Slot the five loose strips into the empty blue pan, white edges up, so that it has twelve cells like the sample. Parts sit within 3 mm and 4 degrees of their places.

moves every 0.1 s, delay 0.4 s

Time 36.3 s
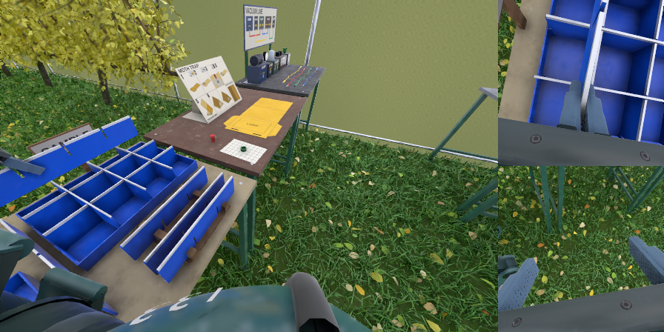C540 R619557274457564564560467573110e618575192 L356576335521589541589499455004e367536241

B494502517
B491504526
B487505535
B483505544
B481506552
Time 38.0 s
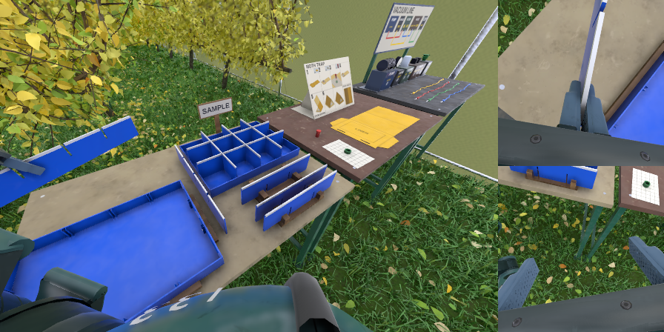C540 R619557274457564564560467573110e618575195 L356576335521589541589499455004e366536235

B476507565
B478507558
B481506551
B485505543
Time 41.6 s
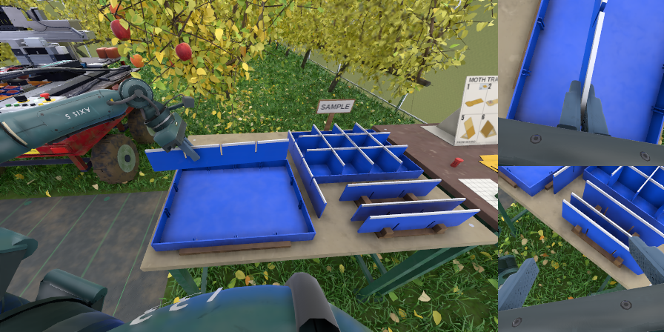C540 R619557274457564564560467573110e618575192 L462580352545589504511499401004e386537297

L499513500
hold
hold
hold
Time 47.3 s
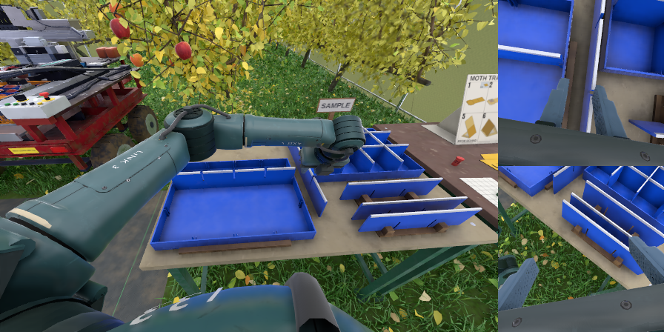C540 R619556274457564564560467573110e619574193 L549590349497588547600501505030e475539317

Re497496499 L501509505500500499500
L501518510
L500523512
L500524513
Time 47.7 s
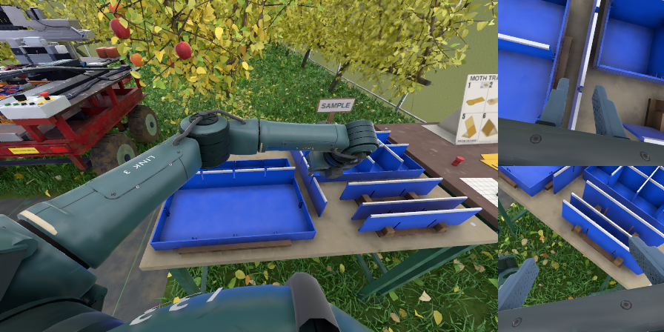C540 R619555274457564564560467573110e619574193 L551592349495588547600501508030e479540316

L500522512
L499518510
L499511506
L500503502500500499500
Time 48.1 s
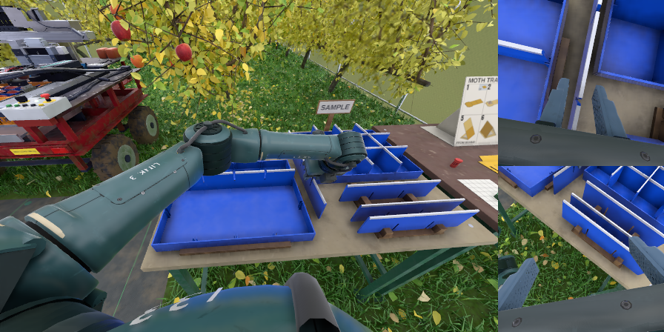C540 R619558274457564564560467573110e618576192 L551602353495588547600501509030e480545315

hold
L500500500500500500470
L500500500
hold
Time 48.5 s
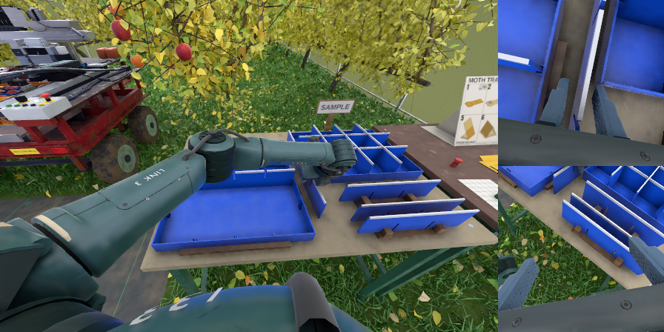C540 R619557274457564564560467573110e618576192 L551608356496588547600500509030e480548314

hold
hold
hold
hold
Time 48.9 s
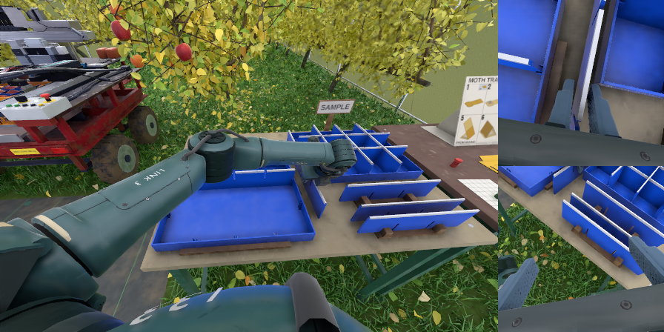C540 R619557274457564564560467573110e618576192 L551608356496588547600500509009e480548314

hold
L500488500
L499475500
L498464500
L496459499500502500500
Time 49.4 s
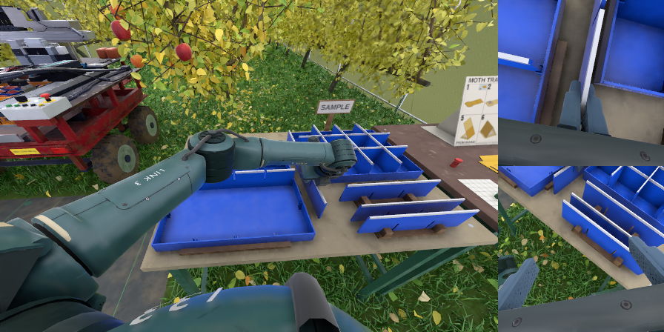C540 R619557274457564564560467573110e618576192 L551608356496588547600500509004e480548314

L493457498500505500500
L487459496500507500500
L478467493500511500500
L471477491500516500500
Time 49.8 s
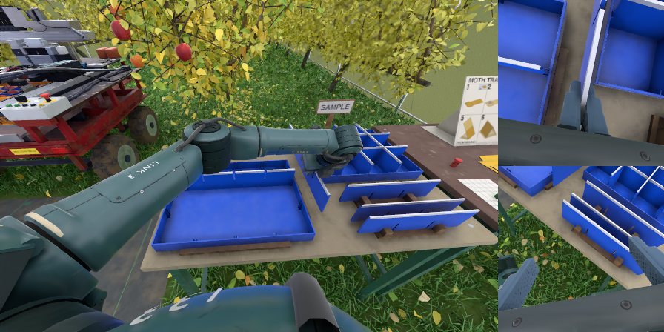C540 R619557274457564564560467573110e618576192 L550594356496588547600500507004e478541316

L468488490500518500500
L467496489500518501500
L467500488500518501500
L467500488500518500500
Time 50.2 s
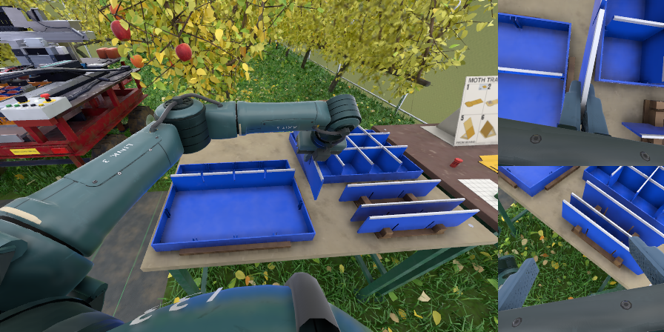C540 R619557274457563564560467573110e618576192 L541579353505588547599500490004e463534321

L467500489500518500500
L467499489500518500500
L467499488500518500500
L467499488500518500500
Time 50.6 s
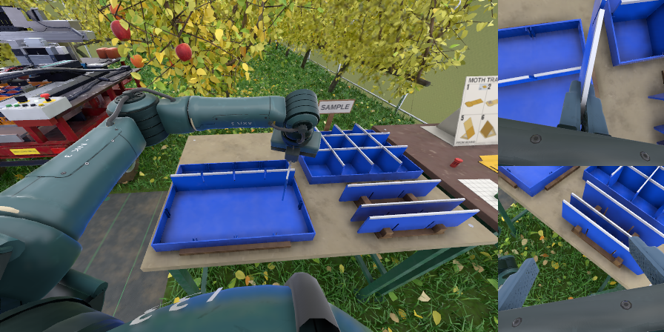C540 R619557274457563564560467573110e618576192 L527578348517588544593500463004e442534324

L467499488500518500500
L467499488500518500500
L466499488500518500500
L467499488500517500500
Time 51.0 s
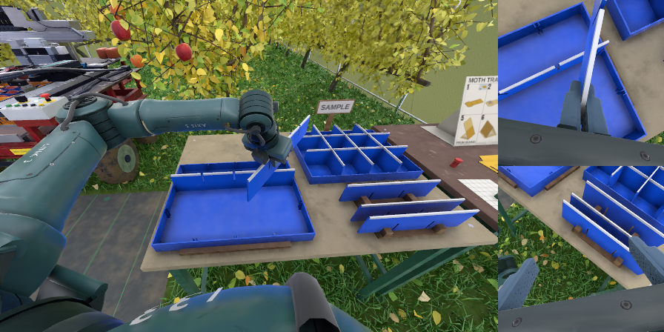C540 R619557274457563564560467573110e618576192 L513578343529588538579500439004e422535320

L467499489500517500500
L466499488500518501500
L466499488500518500500
L466499488500518500500
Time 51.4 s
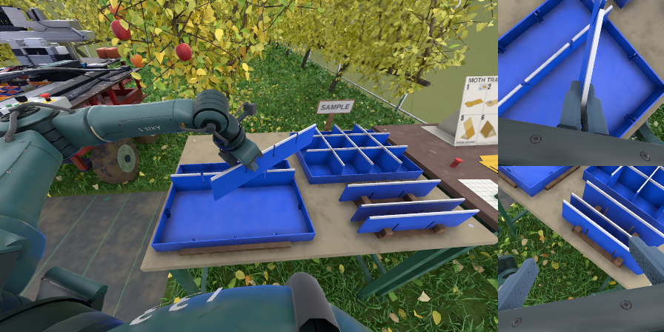C540 R619557274457563564560467573110e618576192 L498577338538588528560500420004e403537312

L466499488500518500500
L466501488500518500500
L469510489500516500500
L475520492501513500500
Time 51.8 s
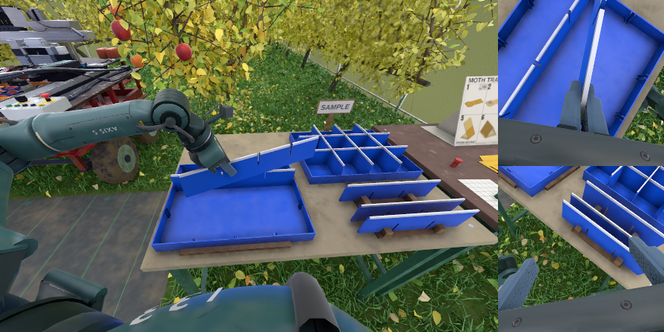C540 R619557274457563564560467573110e618576192 L483577333544588517536499407004e388538299

L484527494500509500500
L491529497500505500500
L496528499
L498523499
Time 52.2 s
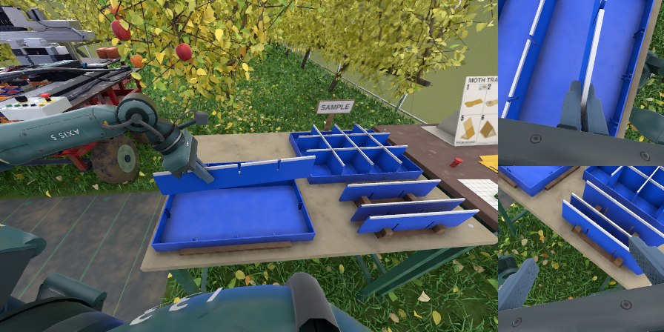C540 R619557274457563564560467573110e618576192 L470581328547588506513500401004e379539288

L499513499
L500504500500501500500
hold
L500499500
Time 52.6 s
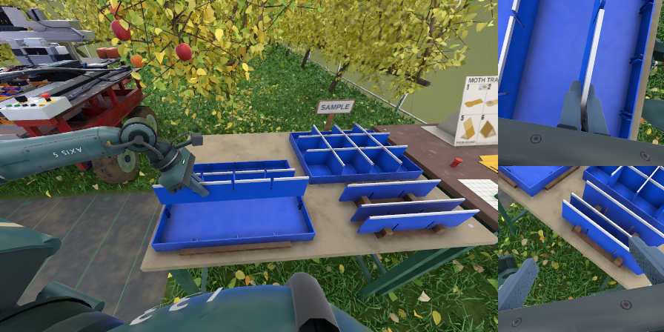C540 R619557274457564564560467573110e618576192 L468593327547588504508500400004e378541286

hold
hold
L501504500500499499500
L502509500
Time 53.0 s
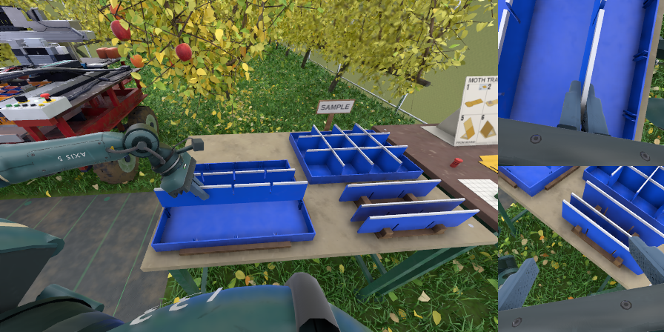C540 R619557274457564564560467573110e618576192 L468594327547588503507500400004e378541286

L501512499500500499500
L500512500
L500513500
L500515500
L500516500e501500502
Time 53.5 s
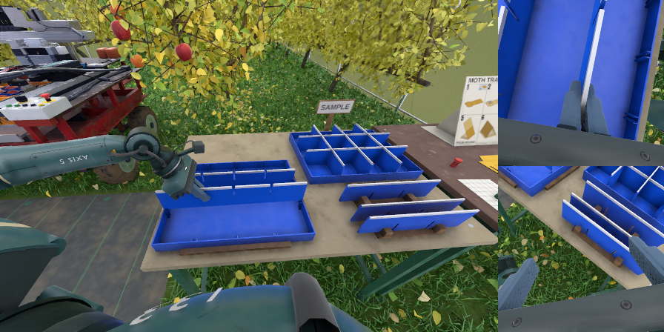C540 R619557274457564564560467573110e618576192 L468597327548588503508500400004e378542286

L500515500
L500509500
hold
hold
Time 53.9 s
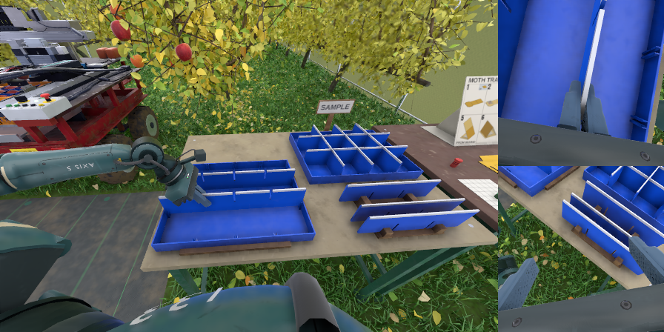C540 R619557274457564564560467573110e618575192 L468604327548588503508500400004e379543286

hold
L500500500500500500526
hold
hold
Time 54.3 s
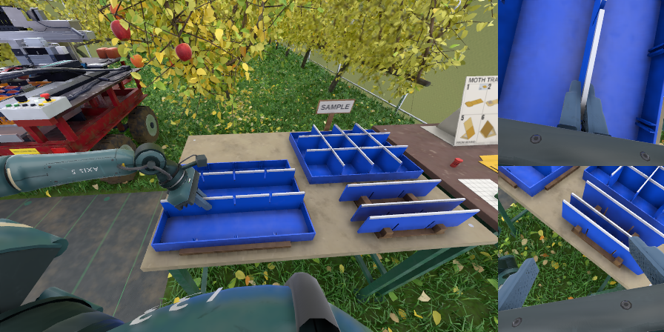C540 R619557274457564564560467573110e618575192 L468606327548588503508500400004e379543287

hold
hold
hold
hold
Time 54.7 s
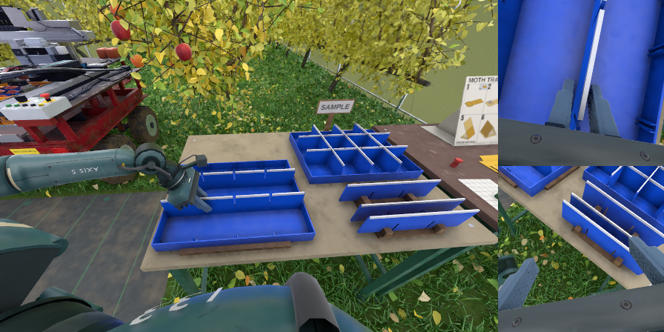C540 R619557274457564564560467573110e618575192 L468606327548588503508500400028e379543287

hold
L494489500
L488478499
L483468499
L481465499
L483469499
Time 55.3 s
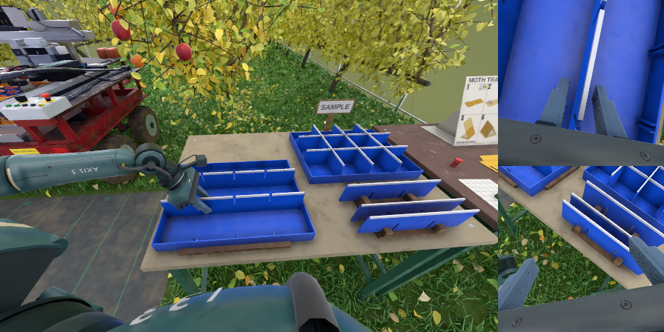C540 R619557274457564564560467573110e618575192 L467605327548588503508500400030e378542286

L487477499
L493487500
hold
hold
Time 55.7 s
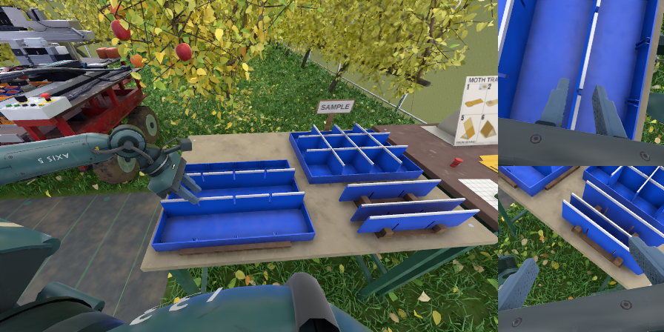C540 R619557274457564564560467573110e618575192 L460591327548588504508500400030e374538278

hold
hold
B500498501
B501495503
B501491505
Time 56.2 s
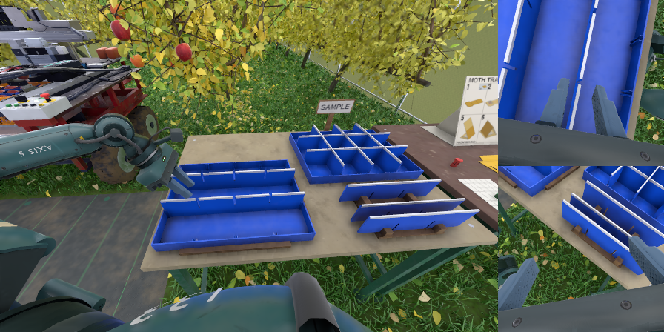C540 R619557274457564564560467573110e618575192 L458587327548588503508500400030e373538277

B501487507
B501484509
B501481511
B502478512
B502474514
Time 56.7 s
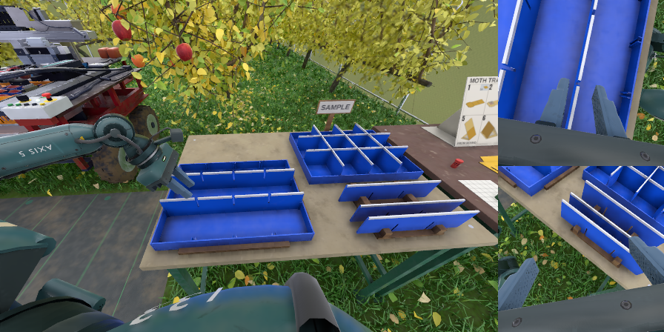C540 R619557274457564564560467573110e619575192 L458587327548588503508500400030e374538276

B502471516
B502469517
B503468518
B503466519
